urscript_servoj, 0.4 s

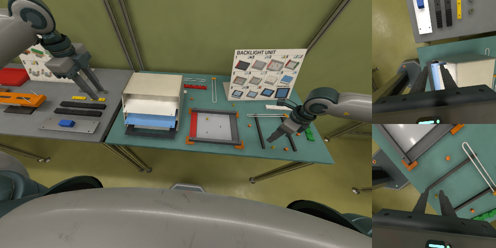R joints 102 72 -123 127 -100 71 11, 439 -391 83, 0 0 -100, 71 -71 0, 34. L joints 76 71 -58 120 95 -108 -41, 477 418 267, 0 0 -100, 100 0 0, 40. Torso joints 775. Base. Head 6 57. Camera 124 7 637, 54 5 -84, 10 -100 0
servoj([1.7858, 1.2493, -2.1388, 2.2180, -1.7421, 1.2346, 0.1925]) # right
rq_move(187) # right
servoj([1.3218, 1.2341, -1.0042, 2.0861, 1.6614, -1.8923, -0.7241]) # left
rq_move(176) # left
set_torso([0.775])
set_base([0.000, 0.000, 0.0000])
set_head([0.0994, 0.9990])

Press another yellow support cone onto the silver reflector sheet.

servoj([1.7067, 1.3423, -2.1323, 2.1774, -1.7983, 1.2108, 0.1774]) # right
servoj([1.3198, 1.2324, -1.0062, 2.0840, 1.6575, -1.8912, -0.7254]) # left
set_torso([0.776])
set_head([0.0965, 0.9969])
